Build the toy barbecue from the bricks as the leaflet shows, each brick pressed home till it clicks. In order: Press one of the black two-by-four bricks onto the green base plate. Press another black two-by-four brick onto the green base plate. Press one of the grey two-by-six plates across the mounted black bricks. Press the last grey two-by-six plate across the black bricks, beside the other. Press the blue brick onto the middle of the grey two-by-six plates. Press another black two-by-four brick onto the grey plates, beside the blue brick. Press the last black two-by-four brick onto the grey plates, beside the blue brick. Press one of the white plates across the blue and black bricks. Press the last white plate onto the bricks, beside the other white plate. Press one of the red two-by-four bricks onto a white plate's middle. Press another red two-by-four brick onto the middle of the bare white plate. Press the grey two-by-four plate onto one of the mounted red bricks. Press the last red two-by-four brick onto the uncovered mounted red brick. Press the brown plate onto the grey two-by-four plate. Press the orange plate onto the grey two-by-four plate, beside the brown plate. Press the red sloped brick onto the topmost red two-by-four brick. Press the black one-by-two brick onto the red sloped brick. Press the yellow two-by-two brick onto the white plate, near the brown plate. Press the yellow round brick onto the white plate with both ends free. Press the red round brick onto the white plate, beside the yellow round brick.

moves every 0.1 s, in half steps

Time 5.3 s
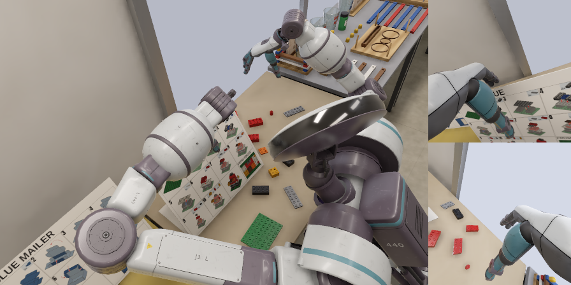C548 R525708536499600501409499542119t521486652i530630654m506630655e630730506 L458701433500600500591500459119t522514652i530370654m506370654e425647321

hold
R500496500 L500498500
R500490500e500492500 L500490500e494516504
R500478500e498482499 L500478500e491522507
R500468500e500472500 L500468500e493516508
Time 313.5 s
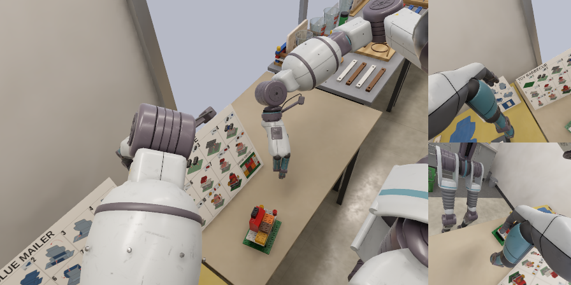C548 R527720419500600499495499400042t521514653i521601655m508554592e620640495 L450638352500600500577500436119t522514652i530370654m506370654e465618225

R511500545502514500500t500488500i500511500
R505498524t500489500i500511500
R502502508502502498500t500489500i500511500
Rt500492500i500509500
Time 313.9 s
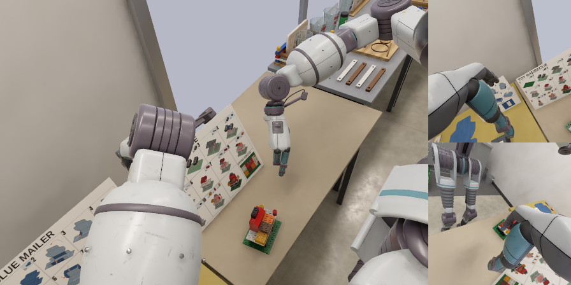C548 R529720424500600500490500401064t521500653i521615655m508554593e625639495 L449638352500600500577500436119t522514652i530370654m506370654e465618225

Ri500505500
hold
hold
hold
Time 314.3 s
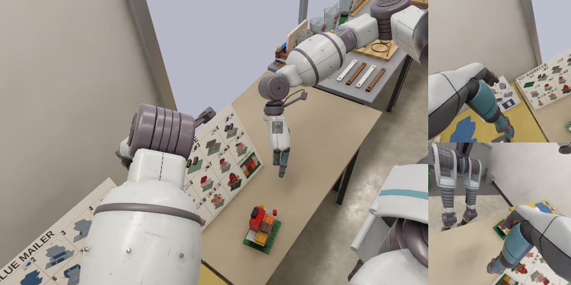C548 R529720424500600500490500400069t521497653i521618655m508554593e625639495 L449638352500600500577500436119t522514652i530370654m506370654e465618225

hold
hold
hold
hold
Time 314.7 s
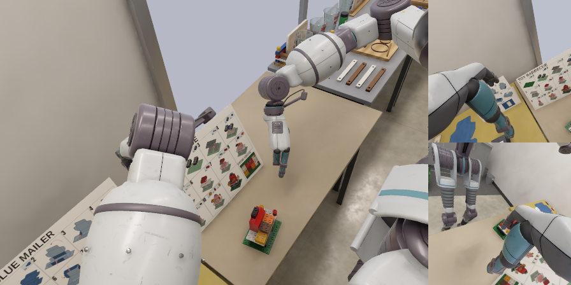C548 R529720424500600500490500400069t521497653i521618655m508554593e625639495 L449638352500600500577500436119t522514652i530370654m506370654e465618225

done
